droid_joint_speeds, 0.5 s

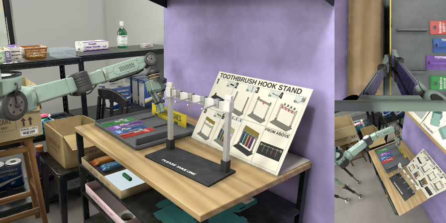R joints -37 89 69 40 82 97 76, 903 121 890, 7 -42 -91, -99 -16 0, 2. Torso joints 618. Base. Camera 221 -1261 1350, 44 85 -29, 89 -46 0

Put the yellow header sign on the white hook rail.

[0.02, 0.12, -0.04, 0.00, -0.04, 0.08, -0.07, 1.00, 0.000, 0.000, 0.000, 0.000]
